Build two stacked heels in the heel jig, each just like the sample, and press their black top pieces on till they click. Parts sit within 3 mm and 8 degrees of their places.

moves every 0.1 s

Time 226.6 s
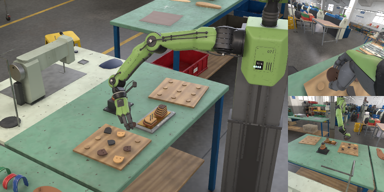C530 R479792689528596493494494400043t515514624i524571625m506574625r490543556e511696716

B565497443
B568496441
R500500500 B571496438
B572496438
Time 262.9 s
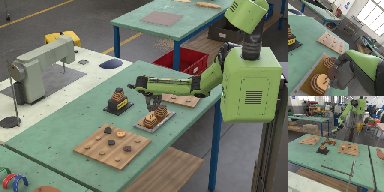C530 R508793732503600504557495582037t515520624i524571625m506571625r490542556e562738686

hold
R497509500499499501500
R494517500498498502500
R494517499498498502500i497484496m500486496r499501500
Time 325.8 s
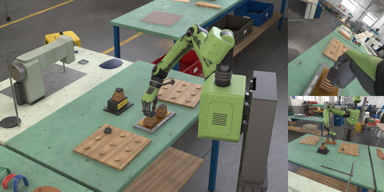C530 R505802732499600496442496419028t514524624i524568625m505566624r490543556e562699745

hold
hold
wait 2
R500502499501500500500
R500504499502500500500
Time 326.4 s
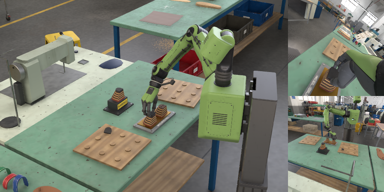C530 R505802732499600497441497419028t514524624i524568625m505566624r490543556e562699745

hold
hold
R500500500
R500499500499500500500t506538485i497481494m500483493
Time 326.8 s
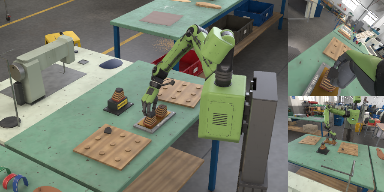C530 R505802732499600498442498419028t514524624i524568625m505565624r490543556e561699745

R500499501
hold
R500500501
R500500502
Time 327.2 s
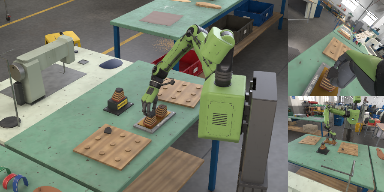C530 R504802732499600497441497419028t517524624i523568625m505565624r490543556e562699745

hold
Rt502538485i498480493
hold
hold
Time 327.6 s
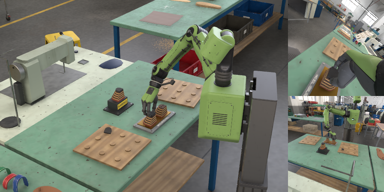C530 R505802732499600497441497419028t516524624i523568625m505565624r490543556e562699745

hold
R500500498
R500501497
hold
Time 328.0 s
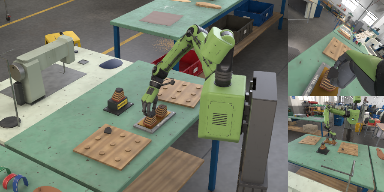C530 R505802732499600497441497419028t515524624i523568625m505565624r490543556e562699745

hold
Rt502529491i499485496m501487495
Rt500510498i500495499m500496499
Rt500499500i500501500m500501500
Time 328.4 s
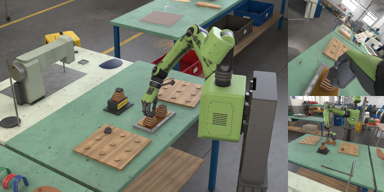C530 R505802732499600497441497419030t515522625i523568625m505565624r490543556e562699745

Rt500498500i499502500m499502500
Rt500498500i499504500m500503500
Rt500497500i500504500m500504500
Rt500493500i500508500m501510501r500498504
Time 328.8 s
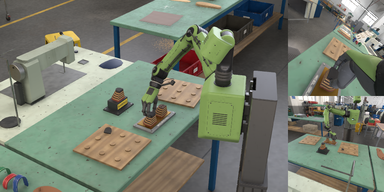C530 R505802732499600497441497419037t515519625i523573626m505570624r490543556e562699745

Rt500495500i501505500m501508501r500497506
Rt500498500r500497507
Rm501502500r500499506
hold
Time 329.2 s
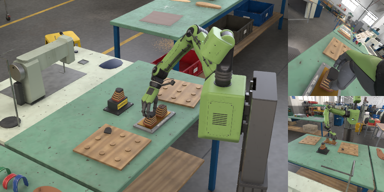C530 R505802732499600497441497419047t515515625i523577626m506577625r490539564e562699745

Rt500501500r500501503
R500499499
R500497500499500500500
R500495500498500499500
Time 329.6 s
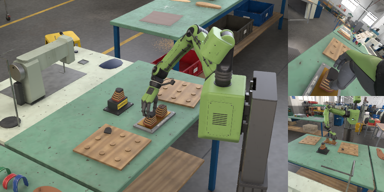C530 R505801732499600496442496419046t515516625i523577626m506577625r490540566e562699745

R500492501497500499500
R500490501496500499500
R500493501497500499500
R500497500
